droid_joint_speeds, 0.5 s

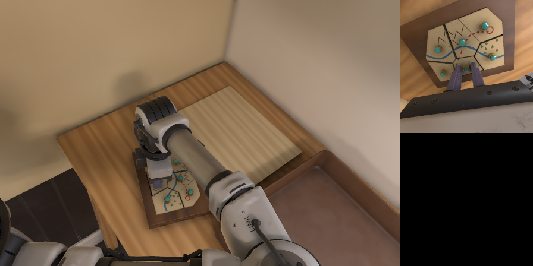R joints 52 99 -97 134 -88 78 110, 579 80 836, 0 0 -100, -50 -87 0, 22. Torso joints 598. Base. Camera 323 -242 1530, 48 40 -78, 73 -68 10

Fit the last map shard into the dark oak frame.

[0.03, 0.08, 0.18, 0.01, 0.18, 0.07, -0.03, 0.59, 0.000, 0.000, 0.000, 0.000]
